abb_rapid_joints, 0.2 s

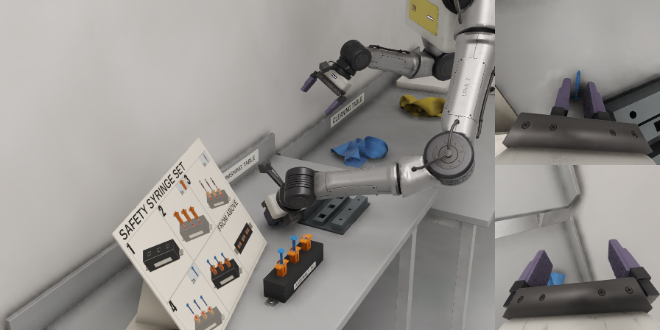R joints -28 17 -9 140 -3 -68 148, 314 -238 151, 67 0 -74, 58 -62 52, 94. L joints 18 33 -33 79 -106 53 -61, 513 222 25, 27 -61 -74, -92 -40 0, 24. Torso joints 561. Base. Camera 682 1614 837, -7 -90 -43, -99 10 -5
T_ROB_R: MoveAbsJ [-28.4,17.2,-8.8,139.7,-2.6,-68.4,148.5], vmax, fine, tool0;
T_ROB_R: g_MoveTo 94.0;
T_ROB_L: MoveAbsJ [17.9,32.7,-33.5,78.6,-106.0,53.2,-61.0], vmax, fine, tool0;
T_ROB_L: g_MoveTo 24.0;
Set_torso [560.6];
Set_base [0.0,0.0,0.0];

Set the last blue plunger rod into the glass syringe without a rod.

T_ROB_L: MoveAbsJ [17.9,32.5,-33.5,78.2,-105.9,53.1,-61.3], vmax, fine, tool0;
T_ROB_L: g_MoveTo 10.0;
